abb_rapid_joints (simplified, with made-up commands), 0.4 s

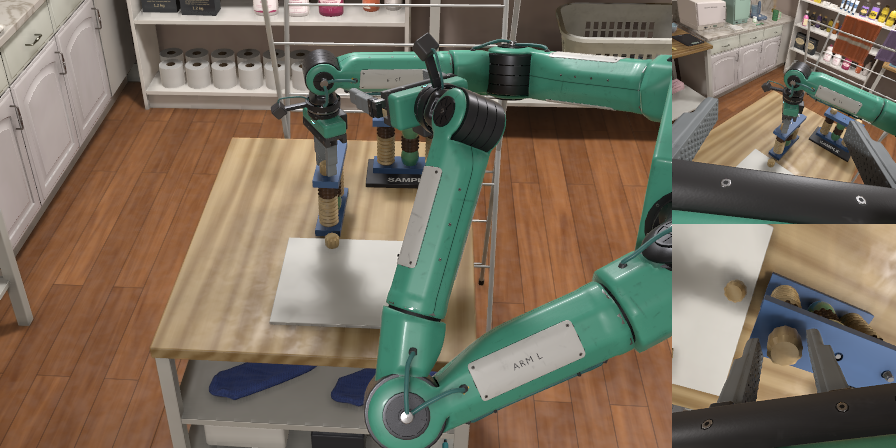R joints 78 21 -71 53 -108 95 -19, 780 -218 164, -1 0 -100, 74 -67 0, 39. L joints 64 36 -23 134 -121 77 33, 523 105 536, 71 -67 -20, -68 -73 2, 110. Torso joints 723. Base. Camera 136 1229 1135, 32 -75 -58, -93 -38 -3
T_ROB_R: MoveAbsJ [78.2,21.4,-71.1,52.8,-107.8,94.8,-19.1], v10, fine, tool0;
T_ROB_R: g_MoveTo 38.8;
T_ROB_L: MoveAbsJ [63.5,35.6,-23.5,134.2,-121.1,76.9,32.6], v10, fine, tool0;
T_ROB_L: g_MoveTo 110.0;
Set_torso [722.6];
Set_base [0.0,0.0,0.0];

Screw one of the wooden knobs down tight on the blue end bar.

T_ROB_R: MoveAbsJ [79.7,21.8,-74.7,52.5,-104.7,93.2,-69.3], v40, fine, tool0;
Set_base [0.1,0.1,0.0];
